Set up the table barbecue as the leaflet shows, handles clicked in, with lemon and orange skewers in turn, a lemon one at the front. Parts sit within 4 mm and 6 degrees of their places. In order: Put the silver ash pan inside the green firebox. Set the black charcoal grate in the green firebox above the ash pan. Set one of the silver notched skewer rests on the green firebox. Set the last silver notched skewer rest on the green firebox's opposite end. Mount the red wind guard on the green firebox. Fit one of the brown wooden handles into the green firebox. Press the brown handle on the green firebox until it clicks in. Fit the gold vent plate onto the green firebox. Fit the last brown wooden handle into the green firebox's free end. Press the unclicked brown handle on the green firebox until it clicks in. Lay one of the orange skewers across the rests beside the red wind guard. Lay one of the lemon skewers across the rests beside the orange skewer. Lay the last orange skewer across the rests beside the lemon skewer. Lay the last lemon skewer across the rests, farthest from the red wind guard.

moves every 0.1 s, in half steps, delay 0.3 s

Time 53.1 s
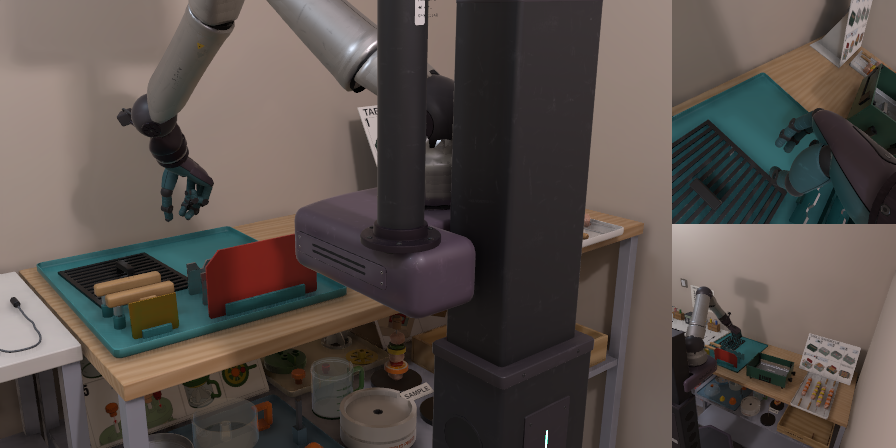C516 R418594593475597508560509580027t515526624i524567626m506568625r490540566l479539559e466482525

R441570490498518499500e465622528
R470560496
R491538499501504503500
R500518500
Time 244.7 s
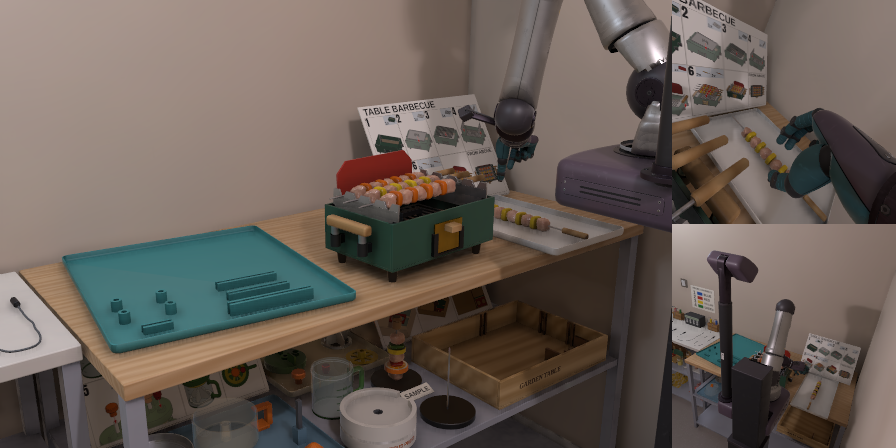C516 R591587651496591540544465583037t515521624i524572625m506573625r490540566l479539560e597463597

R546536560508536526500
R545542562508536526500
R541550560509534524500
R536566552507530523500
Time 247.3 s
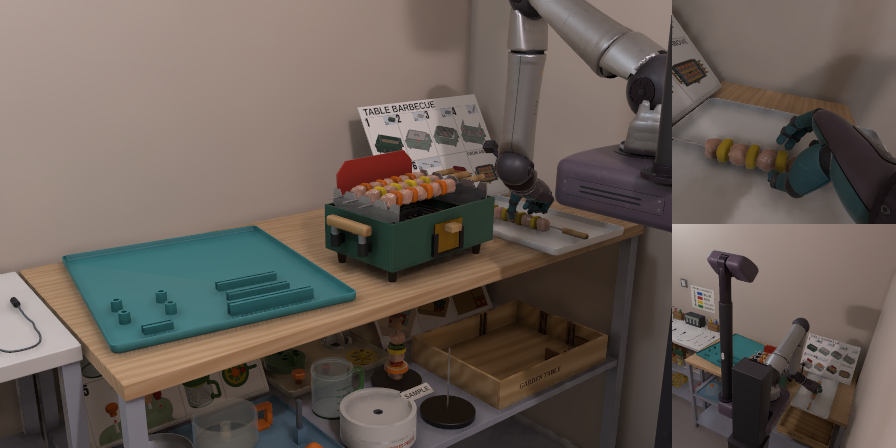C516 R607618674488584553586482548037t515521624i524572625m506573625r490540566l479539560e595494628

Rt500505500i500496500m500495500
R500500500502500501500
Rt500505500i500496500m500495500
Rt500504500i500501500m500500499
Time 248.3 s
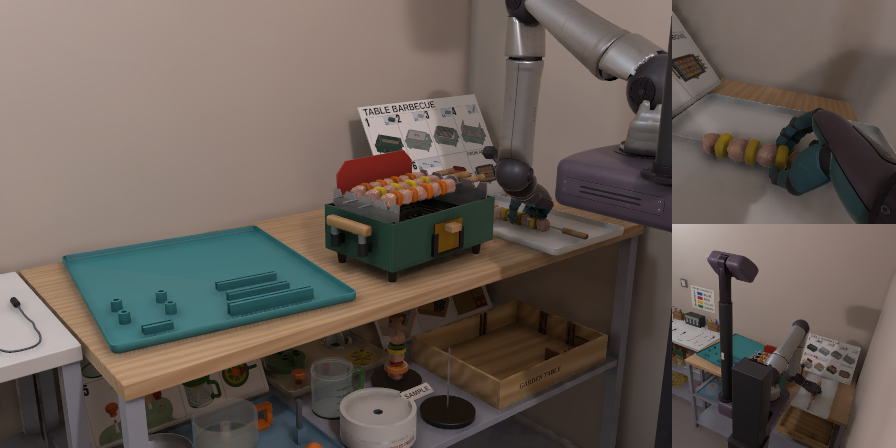C516 R607620674488584553586482548029t515526624i523570625m506570625r490540566l479539560e594497629

hold
Rr500500497
Rr500500497l500500498
hold
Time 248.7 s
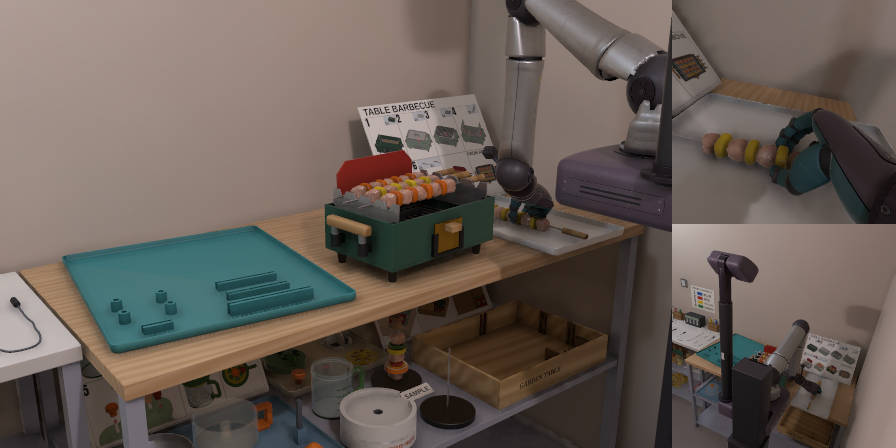C516 R607620674488584553586482548026t515527624i524568625m507568625r490540562l479539556e594496629

R501498498
R501486498r500501498l500501498
R500468500
R500434500
R501406498r499501499l500501499
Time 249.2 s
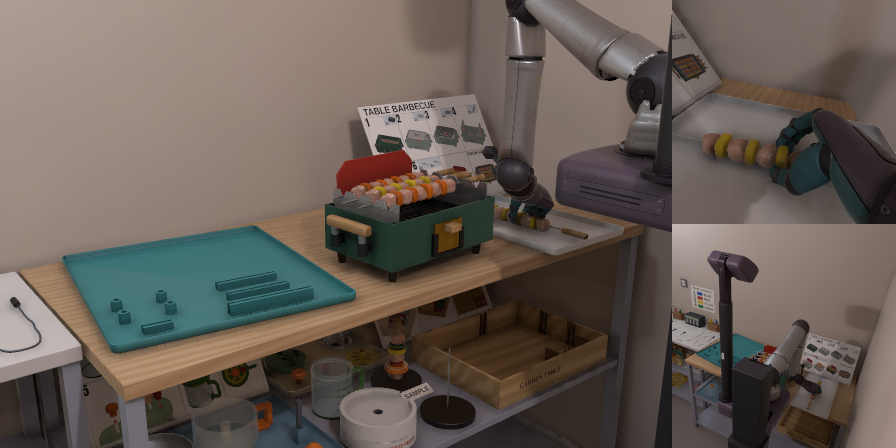C516 R607620674488584553586482549026t515527624i523568625m507568625r490540559l479539553e594496629

R502380497500498500500t501516496i500493498m499491497
R499370495501496498500t501518495i500492498r500501499
R489368487501486498500r500502499l500501500
R476374478504478498500
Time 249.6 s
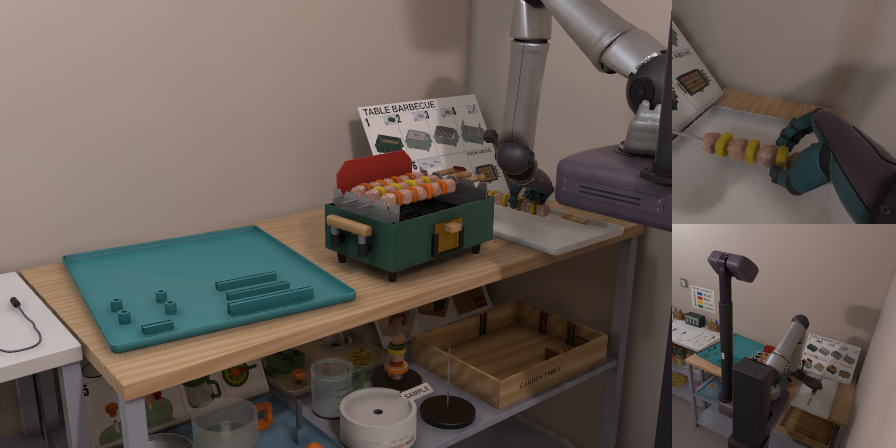C516 R607609674487584553586482548026t515527624i523568625m507568625r490541557l479541551e597488625

R463394468504466498500
R454416463505460499500
R451440461505456496500
R449454460507454497500
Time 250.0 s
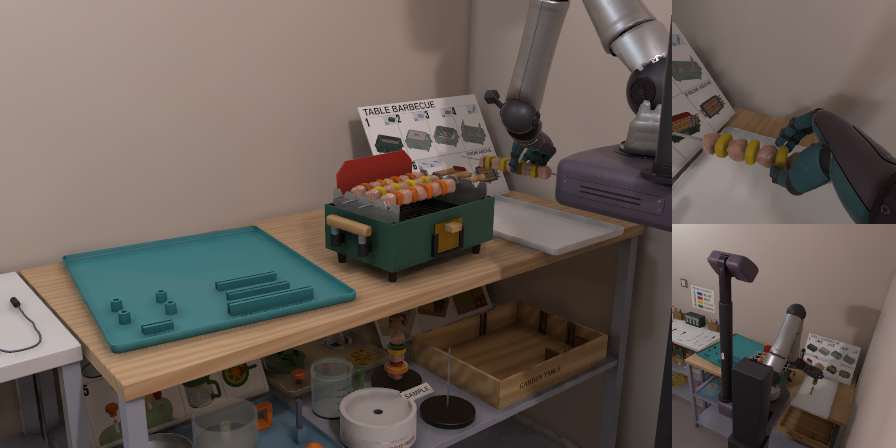C516 R604586671484583553581481556026t515527624i524568625m506568625r490543556l478542551e605468610

R449464457507454497500
R450468456505454499500
R450474456505454499500
R448476455505454499500
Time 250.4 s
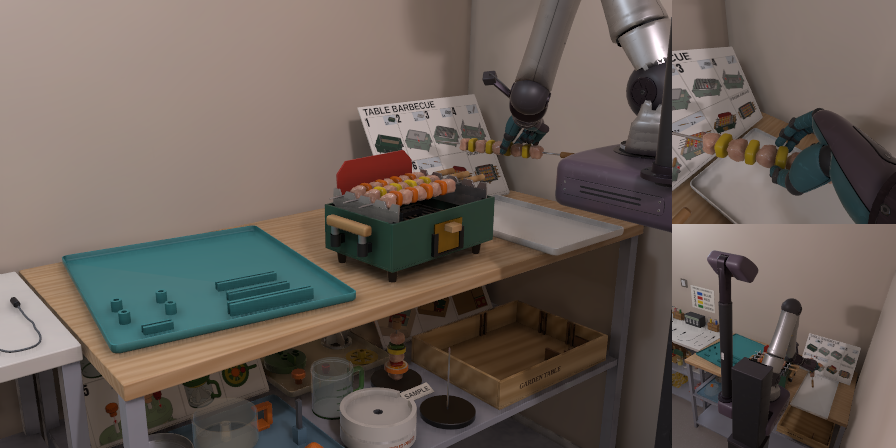C516 R594576664472582549563477575026t515527624i524568625m506568625r490543556l478542551e610458598

R447482452505452499500
R447484452505454499500
R448486450504454500500
R447488449506454501500
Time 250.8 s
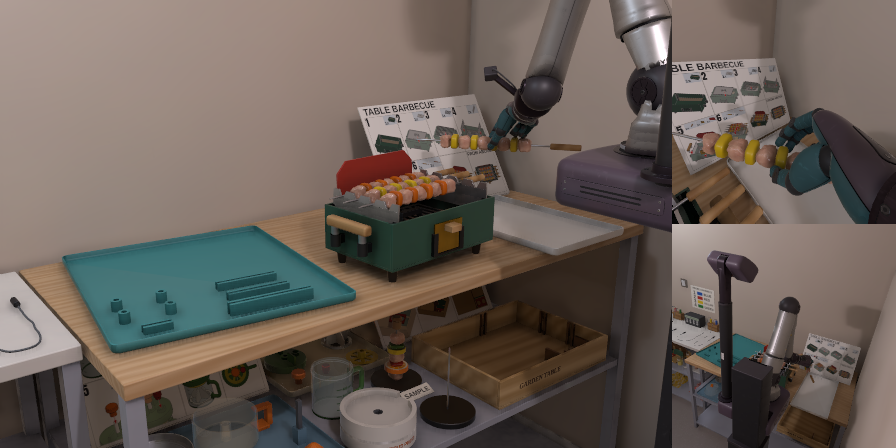C516 R584571656460582542539474588026t515527624i524568625m506568625r490543556l478542551e614455592

R449492446506454501500
R448496443506454501500
R450500440506454501500
R450504435506452501500
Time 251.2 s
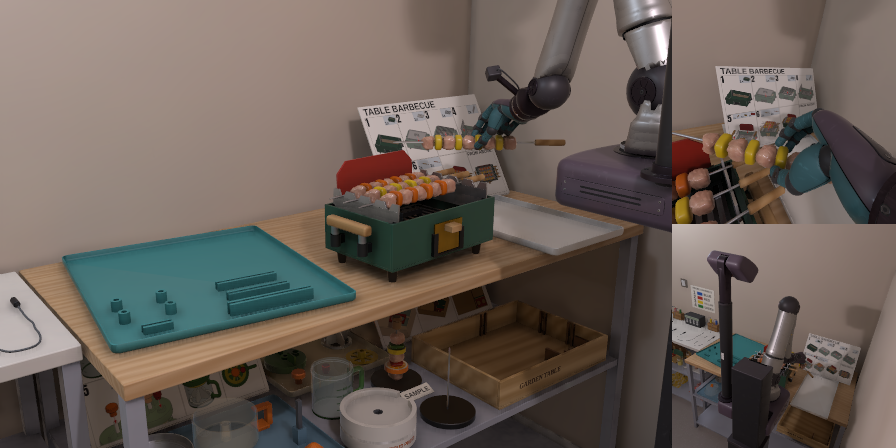C516 R574569647450581532513470595026t515527624i524568625m506568625r490543556l478542551e616453590

R453510430506452501500
R456516422506452501500
R460524415505454503500
R462532407505454503500
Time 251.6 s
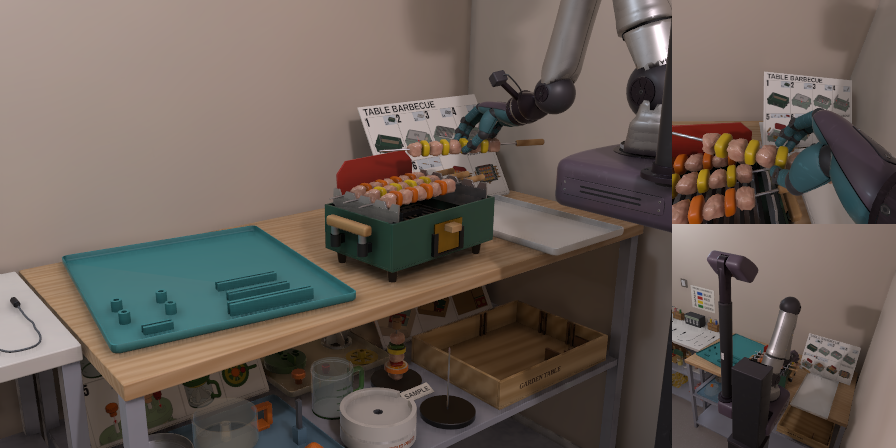C516 R564570636443580520486467593026t515527624i524568625m506568625r490543556l478542551e616454592

R465540407502458504500
R467546415503462502500
R474546438502474504500t503518495i498492498
R482540464
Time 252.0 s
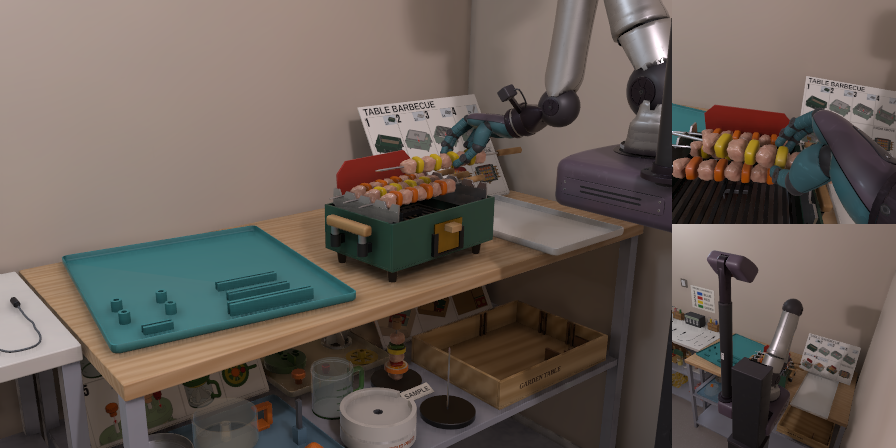C516 R556574621439579506461463584026t515527624i524568625m506568625r490543556l478542551e612458598

R493526484
R500512496500498500500
hold
hold
